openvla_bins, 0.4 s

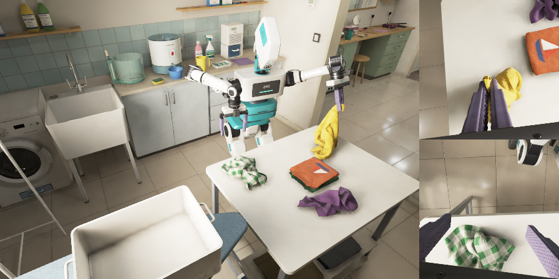R 139 -47 1434, 3 82 57, 95 -20 24, 128. L 734 -175 1367, 22 95 22, -88 29 -38, 5. Base. Camera 952, -3 -82 -57

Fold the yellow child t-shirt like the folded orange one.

128 128 128 128 128 128 255 107 78 97 88 163 138 0 128 128 128
